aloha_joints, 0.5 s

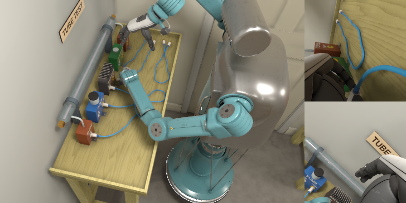R joints 132 8 -84 90 -91 96 -98, 443 32 417, 0 0 -100, 100 0 0, 96, tips 15 -12 123, 21 106 124, 4 106 125. L joints 53 1 -53 72 42 -53 -54, 569 -90 29, 54 -2 -84, 3 100 -1, 3, tips 18 -34 106, 18 -58 107, 7 -45 63. Torso joints 328. Base. Camera 267 761 1108, 8 -57 -81, -98 -21 5
[0.918, 0.014, -0.929, 1.252, 0.735, -0.926, -0.941, 0.03, 0.018, -0.034, 0.106, 0.018, -0.058, 0.107, 0.007, -0.045, 0.063, 2.310, 0.134, -1.462, 1.564, -1.588, 1.678, -1.714, 1.00, 0.015, -0.012, 0.123, 0.021, 0.106, 0.124, 0.004, 0.106, 0.125, 0.328, 0.000, 0.000, 0.000]

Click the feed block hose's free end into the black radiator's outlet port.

[0.959, -0.010, -0.918, 1.160, 0.786, -0.904, -1.003, 0.00, 0.018, -0.039, 0.103, 0.019, -0.052, 0.104, 0.007, -0.045, 0.063, 2.309, 0.134, -1.462, 1.563, -1.588, 1.677, -1.715, 1.00, 0.015, -0.012, 0.123, 0.021, 0.106, 0.124, 0.004, 0.106, 0.125, 0.328, 0.000, 0.000, 0.000]
